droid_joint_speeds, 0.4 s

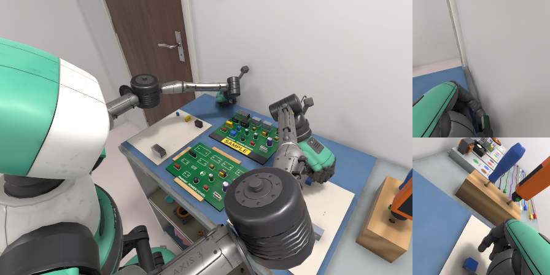R joints 119 3 -111 55 79 -99 119, 668 -81 59, 0 -1 -100, 34 -94 0, 21, tips 15 21 124, 15 71 125, 7 44 74, -10 40 66, -21 39 59. L joints 105 38 -102 53 49 -83 144, 728 462 14, 48 19 -86, 35 -94 -1, 8, tips 16 -31 123, 16 -64 125, 7 -44 69, -10 -40 62, -22 -39 55. Torso joints 127. Base. Camera 271 -308 551, 28 71 -64, 89 -44 -10

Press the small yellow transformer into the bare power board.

[0.00, 0.00, 0.00, 0.00, 0.00, 0.00, 0.00, 0.78, 0.000, 0.000, 0.000, 0.000, 0.000, 0.000, 0.000, 0.000, 0.000, 0.000, 0.000, 0.000, 0.000, 0.000, 0.000, 0.00, 0.00, 0.00, 0.00, 0.00, 0.00, 0.00, 0.94, 0.000, 0.000, 0.000, 0.000, 0.000, 0.000, 0.000, 0.000, 0.000, 0.001, -0.003, -0.002, 0.001, -0.002, -0.001, 0.000, 0.000, 0.000, 0.000]
